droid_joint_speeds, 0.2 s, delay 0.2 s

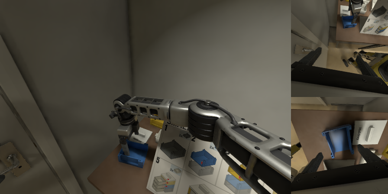R joints 84 -4 -96 52 -93 88 -12, 507 24 953, -4 -11 -99, 94 -35 0, 110. L joints 7 68 36 138 -75 106 5, 298 294 1166, 36 -33 -87, -68 -73 0, 110. Torso joints 483. Base. Head -5 27. Camera 131 -8 1385, 88 -7 -46, -8 -100 0

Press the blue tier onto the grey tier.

[-0.17, -0.08, -0.08, -0.21, -0.08, -0.16, -0.10, 0.00, 0.00, 0.00, -0.01, -0.01, 0.00, -0.01, 0.00, 0.00, 0.000, 0.000, 0.000, 0.00, 0.00, 0.00]
